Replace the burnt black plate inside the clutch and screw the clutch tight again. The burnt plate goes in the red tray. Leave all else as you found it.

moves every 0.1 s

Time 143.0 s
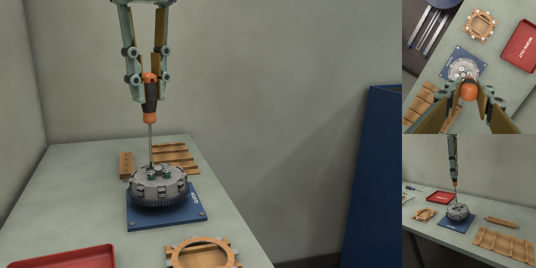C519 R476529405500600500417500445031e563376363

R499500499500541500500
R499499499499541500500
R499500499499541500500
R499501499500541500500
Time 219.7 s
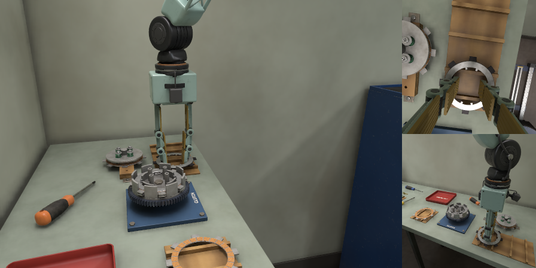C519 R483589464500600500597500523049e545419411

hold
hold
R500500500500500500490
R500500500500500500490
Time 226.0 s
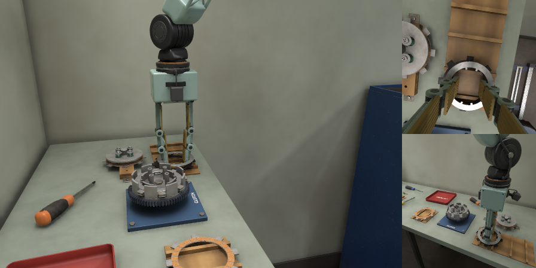C519 R484587464500600500597500523050e546418410

hold
hold
R500494500
R500487498
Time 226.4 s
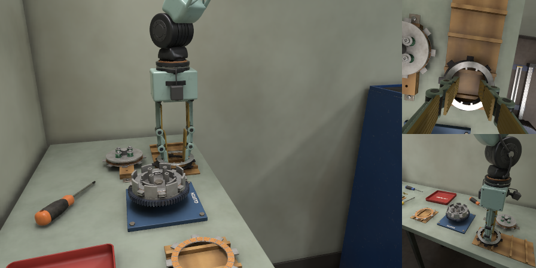C519 R484586464500600500597500523050e546417410

R502475491
R503467482
R506464470
R508469460
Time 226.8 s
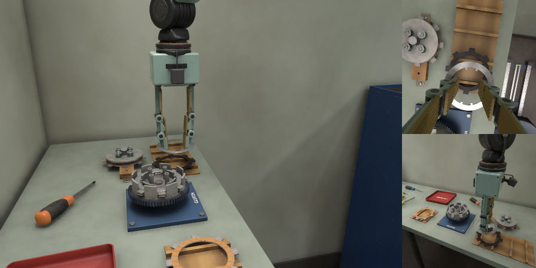C519 R485573457499600501597501523050e551406403

R509480453
R509489450
R510496450
R510499450
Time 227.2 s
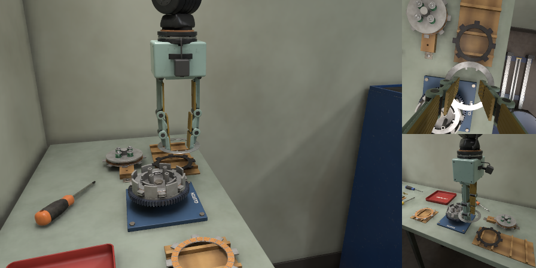C519 R489567436499600502597501523050e553394389

R509501449
R509501449
R510500449
R510500449
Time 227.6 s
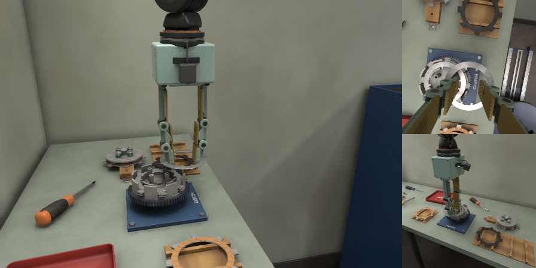C519 R493567414499600502597500523050e554388377

R510500449
R510500450
R510501450
R510503449
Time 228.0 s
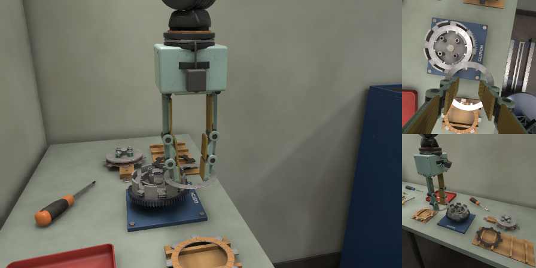C519 R497568392499600502597500523050e554382365

R509509449
R509518450
R509528454
R508532461
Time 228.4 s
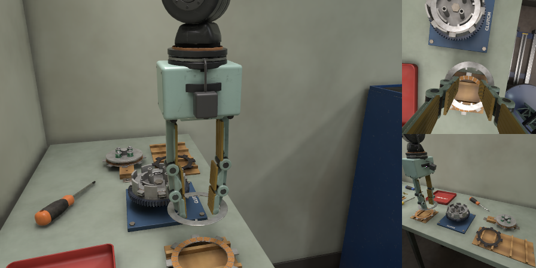C519 R501574371500600502597500523050e549383354

R505526473
R503517483
R502508492
hold
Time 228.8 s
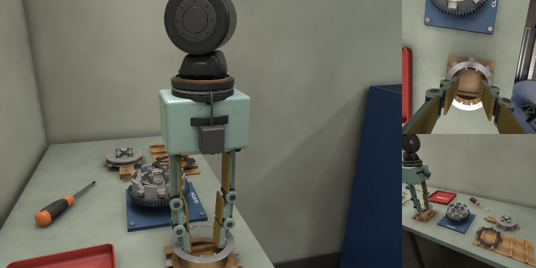C519 R502582362500600501597500523050e543387351

hold
hold
hold
R500503500
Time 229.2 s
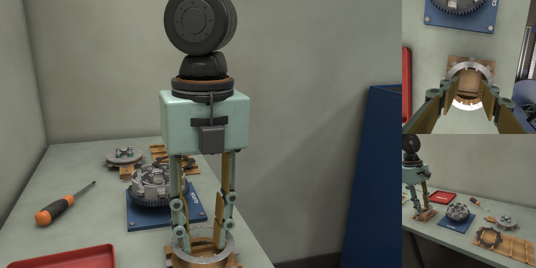C519 R502583363500600500597500523050e543388351

R500506500
R500511499
R500513499
R500513500
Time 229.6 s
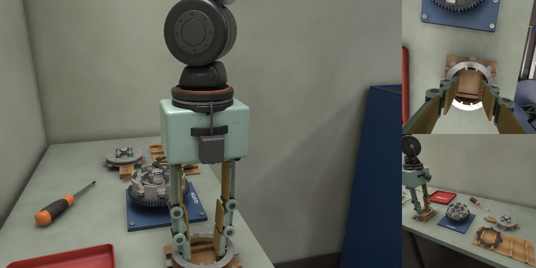C519 R502587362500600500597500523050e540391352

R500510500
R500506500
R500504500
hold
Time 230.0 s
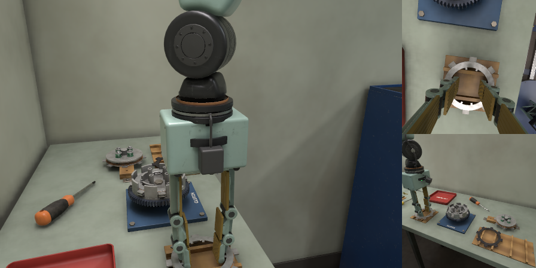C519 R502590362500600500597500523050e537393353

R500500500500499500500
hold
hold
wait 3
R501499500
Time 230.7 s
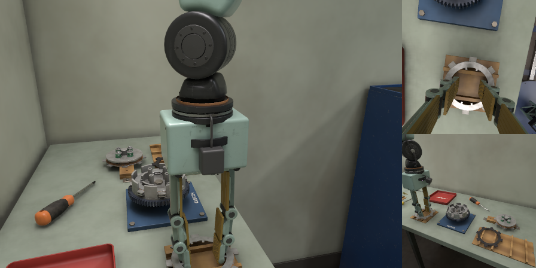C519 R502590362500600500597500524050e537393353

hold
hold
hold
R500500500500500500490
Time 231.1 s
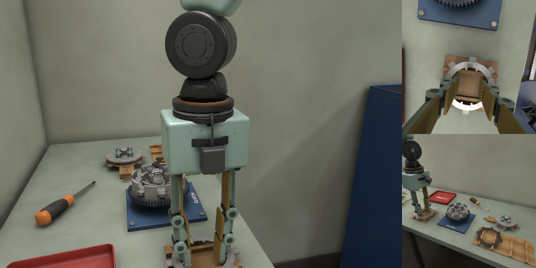C519 R503590362500600500597500524050e537393353

R500500500500500500490
R500500500500500500490
hold
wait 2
R500498500
